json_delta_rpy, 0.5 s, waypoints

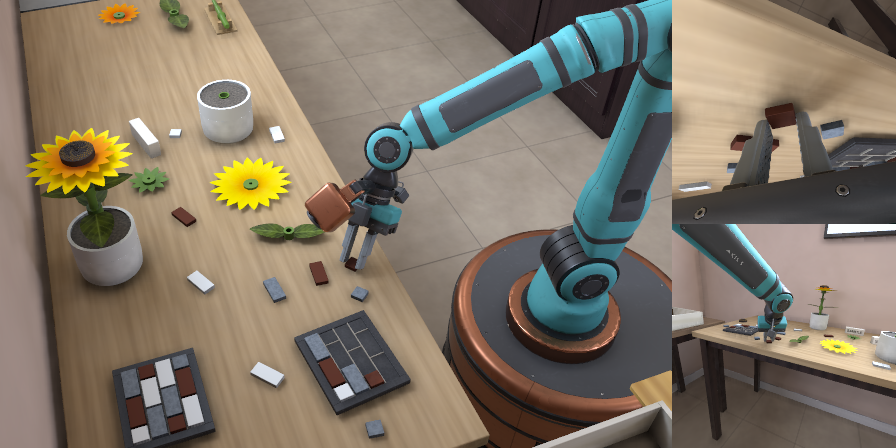R 563 -174 22, 50 19 -84, -35 94 0, 24. Camera 1146 567 1017, -43 -58 -69, -80 59 0

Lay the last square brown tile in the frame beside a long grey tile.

{"arm": {"position": {"x": 49.5, "y": 39.1, "z": 45.8}, "rotation": {"roll": -0.2, "pitch": -0.2, "yaw": -10.0}, "grip": 0.20}}
